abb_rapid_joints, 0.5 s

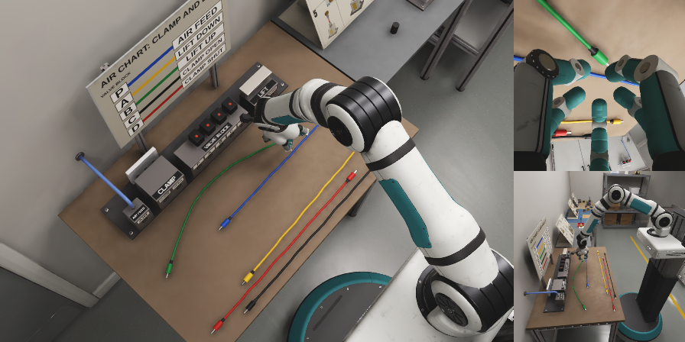R joints 10 60 91 137 -32 -37, 614 -192 932, 1 -37 -93, -43 -84 33, 34, tips 0 -28 146, 22 -7 145, 14 19 145, -14 19 145, -23 -7 145. Torso joints 892. Base. Camera 240 367 2264, 25 -28 -93, -75 -66 0
MoveAbsJ [10.4,60.1,90.6,136.9,-31.7,-37.2], vmax, fine, tool0;
g_MoveTo 34.1;
Set_thumb [0.0,-27.8,145.9];
Set_index [22.1,-7.1,145.4];
Set_middle [14.1,19.5,145.3];
Set_ring [-13.6,18.8,145.4];
Set_little [-22.6,-7.3,145.3];
Set_torso [891.6];
Set_base [0.0,0.0,0.0];

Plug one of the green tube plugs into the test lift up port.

MoveAbsJ [7.2,65.2,82.8,135.0,-43.7,-50.0], vmax, fine, tool0;
g_MoveTo 38.3;
Set_thumb [0.0,-27.4,146.9];
Set_index [25.4,-8.3,146.3];
Set_middle [15.9,21.6,146.2];
Set_ring [-15.6,21.5,146.3];
Set_little [-24.8,-8.3,146.2];
